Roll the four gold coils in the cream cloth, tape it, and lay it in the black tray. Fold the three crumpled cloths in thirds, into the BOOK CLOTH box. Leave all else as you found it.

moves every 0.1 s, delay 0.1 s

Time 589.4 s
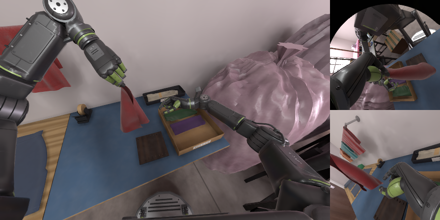C546 R504607352420526446444500583012t515527624i515566626m506544574r490540566l479539559e596590294 L465555333530592526446494584000t508449622i519461621m506454563r490457556l478459551e404547293 E497546

hold
hold
hold
hold
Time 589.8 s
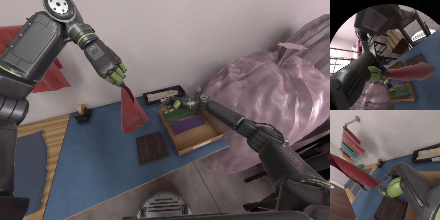C546 R504607352420526446444500583012t515527624i515566626m506544574r490540566l479539559e596590294 L465555333530592526446494584000t508449622i519461621m506454563r490457556l478459551e404547293 E497546

hold
R501499497500501500500t500501500i500497499
R501500494500503501500t500506499i500493498m500500499r500500499l500500499
R501501490500505501500t500502500i500497499m500500501r499500500l501500500
R500500486499506501500t501505499i501495499m500500499r500500499l500500499
R499500484499508501500t500499501i500503501m500500501r500500501l500500501
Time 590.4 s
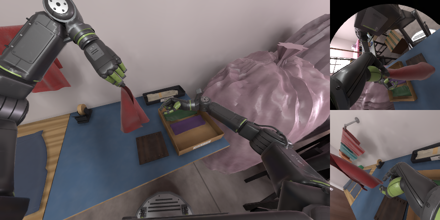C546 R505608350418525449447500585006t515531624i516561624m506544573r490540565l479539559e599591292 L465555333530592526446494584000t508449622i519461621m506454563r490457556l478459551e404547293 E497546

R497501483499509502500
R495502483499509502500i499504501
R494502483499509502500t500499500
R493502484500509501500
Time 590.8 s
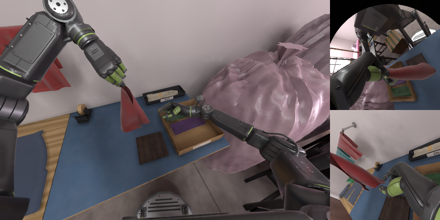C546 R503608344411523459458500591008t515530625i516563625m506544574r490540566l479539560e605593285 L465555333530592526446494584000t508449622i519461621m506454563r490457556l478459551e403547293 E497546

R491501485500509501500
R489501485499508502500
R488502485499508502500
R485502485500508501500
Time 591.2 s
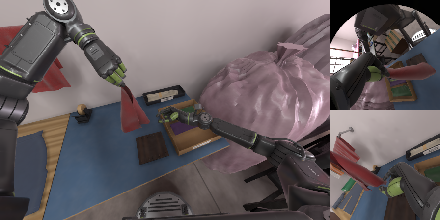C546 R499610338406520471471500596009t515530624i515564625m507544574r490540566l479539560e609594282 L465555333530592526446494584000t508449622i519461621m506454563r490457556l478459551e404547293 E497546

R483501486500509501500
R483501487500508502500e494495509
R484502488500507501500e492499508
R488502491500505501500e493500507
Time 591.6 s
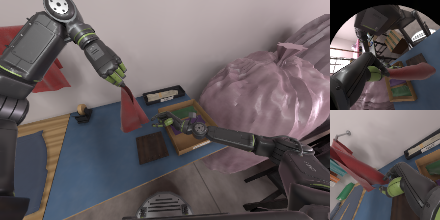C546 R492611333403518483483500599009t515530624i515564625m507544574r490540566l479539560e608591284 L465556333530592526446494584000t508449622i519461621m506454563r490457556l478459551e404547293 E497546

R492501494500503500500e495500505
R497499497e497500502
Re499500501
hold
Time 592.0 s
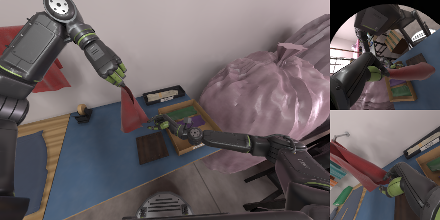C546 R488612331402518488488500599009t515530624i515564625m507544574r490540566l479539560e606591286 L465556333530592526446494584000t508449622i519461621m506454563r490457556l478459551e404547293 E497546

hold
hold
hold
hold
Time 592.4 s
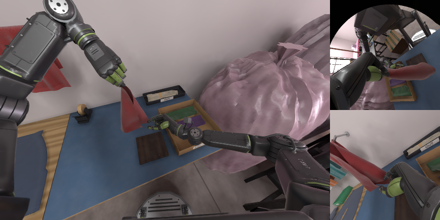C546 R488612331402518488488500599009t515530624i515564625m507544574r490540566l479539560e606591286 L465555333530592526446494584000t508449622i519461621m506454563r490457556l478459551e404547293 E497546

hold
hold
R497499498
R494500497
R491500496
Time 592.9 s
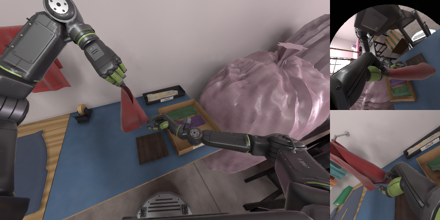C546 R487612331402518488488500599009t515530624i515564625m507544574r490540566l479539560e606591287 L465555333530592526446494584000t508449622i519461621m506454563r490457556l478459551e404547293 E497546

R489500495
R488500495
R487501495
R487501495
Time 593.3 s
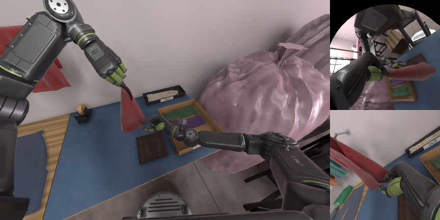C546 R482612329402518488488500599009t515530624i515564625m507544574r490540566l479539560e603592289 L465555333530592526446494584000t508449622i519461621m506454563r490457556l478459551e404547293 E497546

R488500495
R491500496
R494500497
R497500498
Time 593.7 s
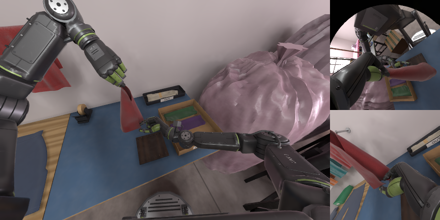C546 R478613328402518488488500599009t515530624i515564625m507544574r490540566l479539560e599592291 L465555333530592526446494584000t508449622i519461621m506454563r490457556l478459551e404547293 E497546

hold
hold
hold
hold
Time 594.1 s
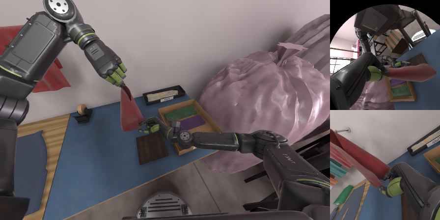C546 R477613327402518488488500599009t515530624i515564625m507544574r490540566l479539560e598593292 L465555333530592526446494584000t508449622i519461621m506454563r490457556l478459551e404547293 E497546

hold
hold
hold
hold
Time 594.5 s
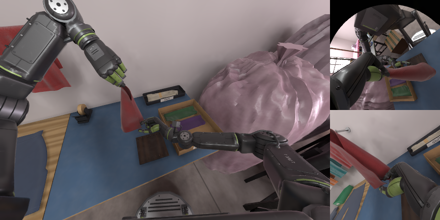C546 R477613327402518488488500599009t515530624i515564625m507544574r490540566l479539560e598593292 L465555333530592526446494584000t508449622i519461621m506454563r490457556l478459551e404547293 E497546

hold
hold
hold
hold
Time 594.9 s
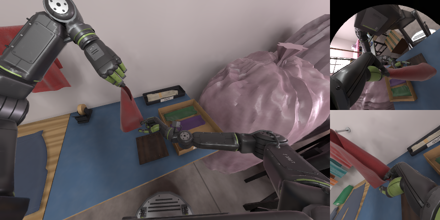C546 R477613327402518488488500599009t515530624i515564625m507544574r490540566l479539560e598593292 L465555333530592526446494584000t508449622i519461621m506454563r490457556l478459551e404547293 E497546

hold
hold
hold
hold
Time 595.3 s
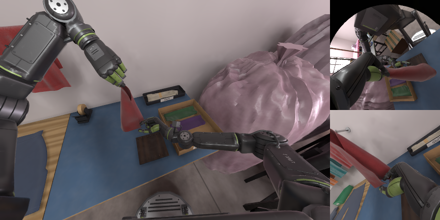C546 R477613327402518488488500599009t515530624i515564625m507544574r490540566l479539560e598593292 L465555333530592526446494584000t508449622i519461621m506454563r490457556l478459551e404547293 E497546

hold
hold
R500499499500500501500t500505500i501495500
R500500499
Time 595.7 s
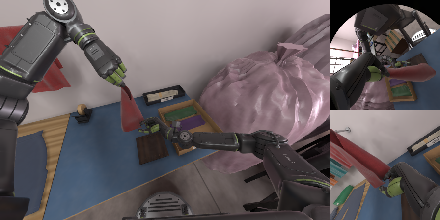C546 R477613327402518488488500599009t515530624i515564625m507544574r490540566l479539560e598593292 L465555333530592526446494584000t508449622i519461621m506454563r490457556l478459551e404547293 E497546

Rt500505500i501495500
Rt500505500i500495500
Rt500504500i500495500
Rt500505500i500495500
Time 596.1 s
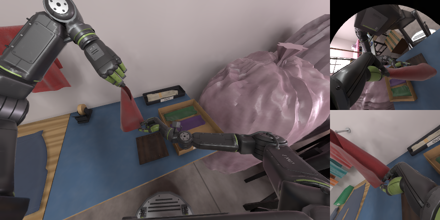C546 R477613327402517488488500599000t515536624i516557626m506544574r490540566l479539560e598594291 L465555333530592526446494584000t508449622i519461621m506454563r490457556l478459551e404547293 E497546

Rt500505500i501495500
Rt500505500i501495499
Rt500506500i501493499
Rt500507499i501493498
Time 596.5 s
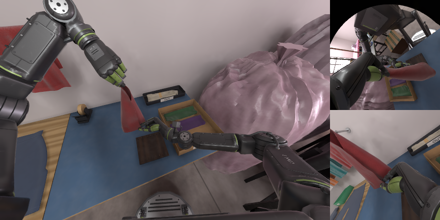C546 R477613327402517488488500599000t515539625i517554626m506544574r490540566l479539560e598594291 L465555333530592526446494584000t508449622i519461621m506454563r490457556l478459551e404547293 E497546

Rt500508499
Rt500509496i501491497m500500499r500500499l500500499
Rt501516494i502485495m500500497r500500497l500500497
Rt502524491i504478491l501500497
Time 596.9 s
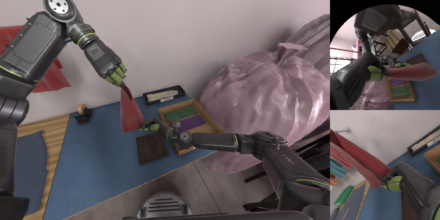C546 R477613327402517488488500599000t515539626i517552626m506544574r490540566l478539559e598594291 L465555333530592526446494584000t508449622i519461621m506454563r490457556l478459551e404547293 E497546

Rm500500497r500500497
Rm500500497r500500497l501501497
R500499499m500500497r500500497
Rm500500497r500500497
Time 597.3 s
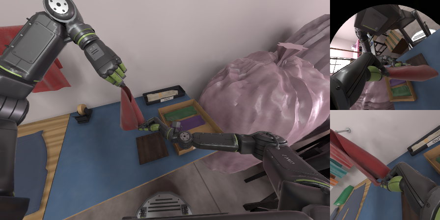C546 R477613327402517488488500599000t514541626i517550625m507544570r490540562l479540555e598594291 L465555333530592526446494584000t508449622i519461621m506454563r490457556l478459551e404547293 E497546

Rm500500497r500500497l500500498
Rm500500497l500500498
Rm500500497r500501497l500500498
Rm500500497l500501498
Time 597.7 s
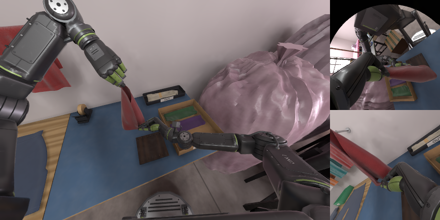C546 R477613328402517488488500599000t514541626i517550625m507544566r490540559l479540553e598594291 L465555333530592526446494584000t508449622i519461621m506454563r490457556l478459551e404547293 E497546

Rm500501498
Rm500501498r500501499
Rl500501499
Rr499501499
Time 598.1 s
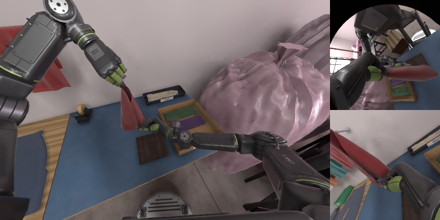C546 R477613328402517488488500599000t514541626i517550625m507545563r490541557l478541551e598594291 L465555333530592526446494584000t508449622i519461621m506454563r490457556l478459551e404547293 E497546

Rr499501499
Rr499502499
hold
Rr500501500
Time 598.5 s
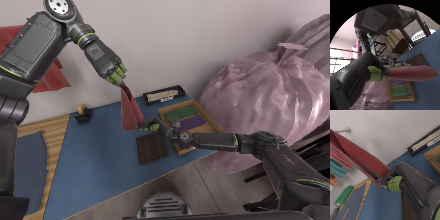C546 R477613327402517488488500599000t514541626i517550625m507545563r490543556l478542551e598594291 L465555333530592526446494584000t508449622i519461621m506454563r490457556l478459551e404547293 E497546

hold
hold
R502498499 L501498498499497499500
R503497500501500499500 L501498498498493498500
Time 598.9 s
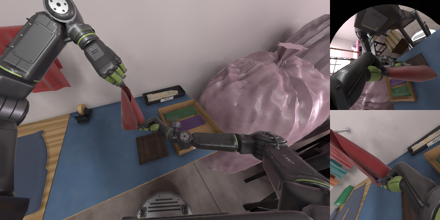C546 R477613327402517488488500599000t514541626i517550625m507545563r490543556l478542551e598594291 L465555333530592526446494584000t508449622i519461621m506454563r490457556l478459551e404547293 E497546

R505495501501500498500 L502497499497489496500
R508494502501500498500 L502496499497486495500
R511493502502500497500 L503496498496485495500
R513491502503499496500 L505496498496485495500
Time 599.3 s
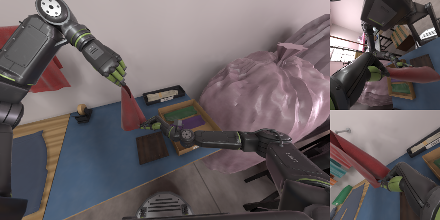C546 R480612328403520489488499599000t514541626i517550625m507545563r490543556l478542551e599591292 L466554333531591527432501573000t508449622i519461621m506454563r490457556l478459551e401549291 E497546

R515489504503499495500 L506495499496485495500
R518487505503499494500 L507494499496484495500
R521485506504499493500 L508493499496484495500
R523484506504499492500e514458505 L508493499496484495500
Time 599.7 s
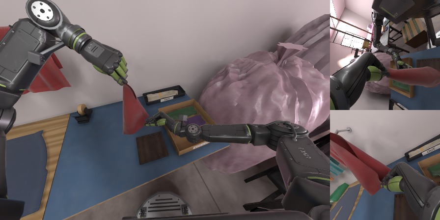C546 R487607331405528489487495599000t514541626i517550625m507545563r490543556l478542551e605581294 L469553333531591528417511555000t508449622i519461621m506454563r490457556l478459551e397550288 E497546

R523483507504499492500e512453505 L509493499496484495500
R524482508505499491500e512450502 L510494499496484494500
R524483507505499491500e511454498 L510495499496485494500
R523482507504498491500e509458495 L510495499496485495500e497501496
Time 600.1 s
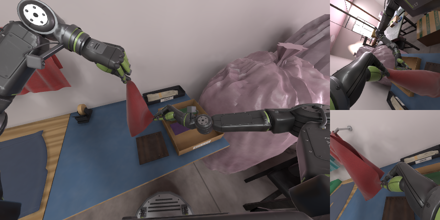C546 R497601334409540490485490598000t514541626i517550625m507545563r490543556l478542551e611562295 L473550333531590530408521533000t508449622i519461621m506454563r490457556l478459551e394551285 E497546

R523483507504498491500e508462493 L510495499496485495500e494496492
R524483507505499491500e508464490 L511496499496484495500
R523483507505499491500e507467489 L511496499496484495500
R522484507505499491500e505470489 L511498499496485495500
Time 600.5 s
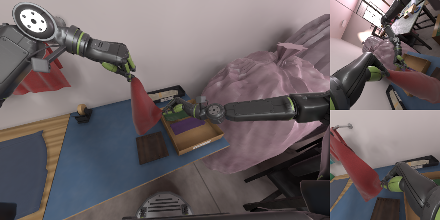C546 R507594337415552492482486597000t514541626i517550625m507545563r490543556l478542551e615545292 L477549333531590531405530509000t508449622i519461621m506454563r490457556l478459551e391549282 E497546

R522484507505499492500e504470488 L510498499496485495500
R522485506504499491500e501470488 L511499500496484495500
R522486506504499491500e501473487 L512500500496484495500
R521486507505499491500e502476487 L511500499496484495500
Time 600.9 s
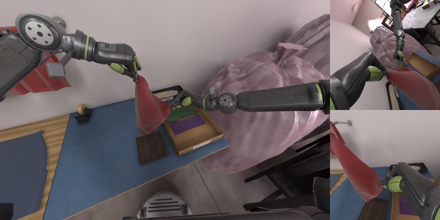C546 R517588341423563494478483596000t513541625i517550625m507545563r490543556l478542551e617532286 L482549334530590533408536485000t508449622i519461621m506454563r490457556l478459551e389548280 E497546

R521487507505499491500e501480488 L511501499496484495500
R521487506504499492500e502482487 L512502500496484495500
R521488506504499492500 L513504500496485495500
R520488507505499491500 L513504499496485495500
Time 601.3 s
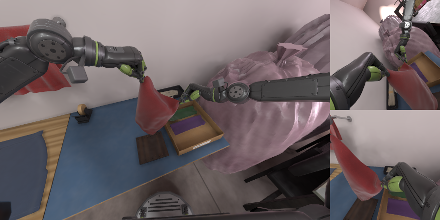C546 R526584344431572497475479594000t513541625i517550625m507545563r490543556l478542551e618523280 L487550335529590534418541461000t508449622i519461621m506454563r490457556l478459551e389545279 E497546

R520489506505499491500e506496489 L512504499496484495500
R520490505505499491500 L512505500496484495500
R522490507505499491500 L513506500496484495500
R520490506504499491500e511511491 L513507500495484495500
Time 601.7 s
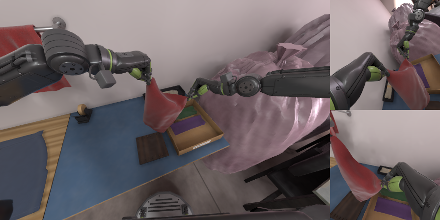C546 R536580347441581502470476593000t513541625i517550625m507545563r490543556l478542551e620520275 L492552335528589535432544441000t508449622i519462621m506454563r490457556l478459551e392543282 E497546

R519492505504499491500e510511492 L513507500495484495500
R519492506505499492500e509511493 L513508500496484495500
R518492505505499492500e509513494 L513509500496484495500
R517493505505499491500e508512495 L513510500496484495500
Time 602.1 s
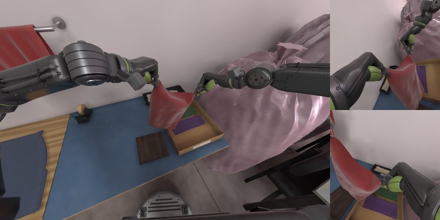C546 R545577350451587506466474590000t513541625i517550625m507545563r490543556l478542551e624524270 L498556335526590535452544424000t508449622i519462621m506454563r490457556l478459551e398542288 E497546

R517493505504499491500e506510496 L513510500496484495500
R517493505504499492500e505509497 L513511500496484495500
R517494505505499492500e505509497 L514511501496484495500
R517494505505499491500e504509498 L514511501496484495500
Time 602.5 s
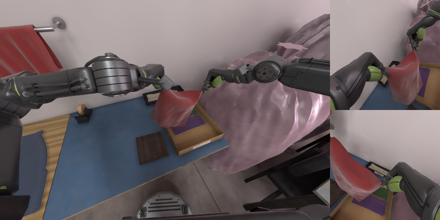C546 R553575353463592512461473588000t513541625i517550625m507545563r490543556l478542551e627529268 L504561336525590536475542413000t508449622i519462621m506454563r490457556l478459551e408542296 E497546

R516495504504499491500e503507498 L514513500496484495500
R515494504504499492500e503507498 L513512500496484495500
R513495504504499493500 L511510500496485495500
R511496503504499494500 L510510500496485495500
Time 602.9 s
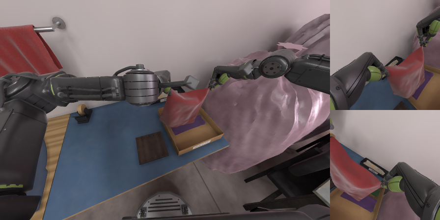C546 R561573356474595517457473586000t513541625i517550625m507545563r490543556l478542551e629533267 L510567337524590536499537407000t508449622i519461621m506454563r490457556l478459551e421543303 E497546

R509496502503499494500 L509509500496486496500
R507496502503500495500 L508507500497487496500
R505496501502500496500 L506505500498489497500e518500505
R504497500501500497500 L504504500498491498500e514495503
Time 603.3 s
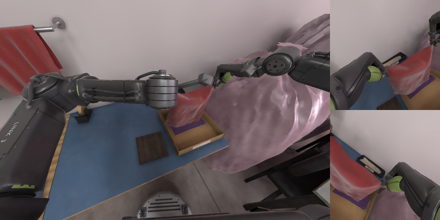C546 R565572357482596521454472584000t513541625i517550625m507545563r490543556l478542551e629533266 L514571337523591535520531407000t508449622i519461621m506454563r490457556l478459551e432545306 E497546

R503498500501500498500 L502502499498494498500e509493501
L501501499499496499500
R500498499 Le503495500
L499499499500500500500
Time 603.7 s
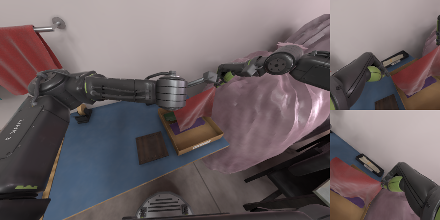C546 R567572358484596522453473584000t513541625i517550625m507545563r490543556l478542551e630533266 L515572338521591535529529409000t508449622i519461621m506454563r490457556l478459551e436543307 E497546

hold
Lt507507503i498488505m500501502r500500502l500500501
Lm500502506r500501505l501501504
Lm500502508r500502507l501502506
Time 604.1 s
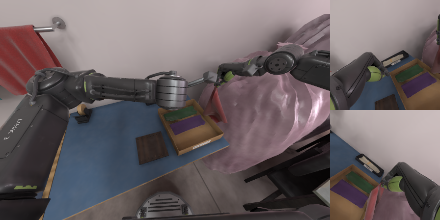C546 R567572358484596522453473584000t513541625i517550625m507545563r490543556l478542551e630533266 L515572338521591535529529409000t508451622i519459622m506454563r490458557l478459551e436542307 E497546

R498499498 Lt508495498i500501499m500501504r500501502l501501502
R497499498 L498499498t507501500i499495502m500500499r500499498l500499498
Li500494503m500500499r500499498l500499498
Lt506502501i500494503
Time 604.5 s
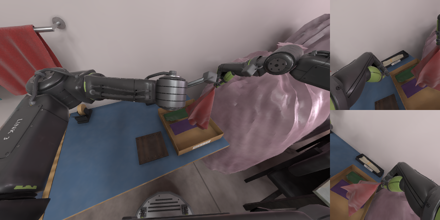C546 R566572358484596522453473584000t513541625i517550625m507545563r490543556l478542551e629533266 L515572338521591535529529409000t508451621i519459622m506456567r490458559l478459554e436542307 E497546

Ll500501501
Lt505506502i500491503m500501503r500501503l501501503
Lm500501505r500501504l501501504
Lm500500505r500501505
